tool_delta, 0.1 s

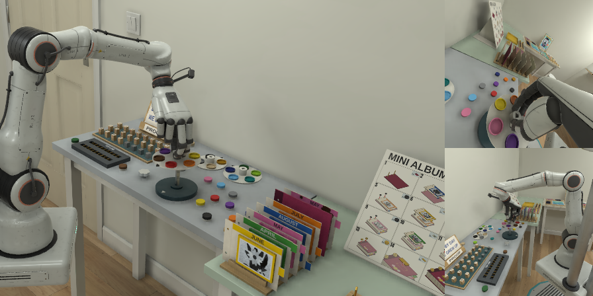R -88 647 1429, 0 100 -1, 47 0 -88, 17, tips 22 48 177, 34 85 178, 9 87 178, -15 60 80, -31 60 72. Base. Camera 1595, 3 40 91, 100 -8 0

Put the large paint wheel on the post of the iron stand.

R502499501500499500485t501515496i498491497m500494497r500500500l501499500
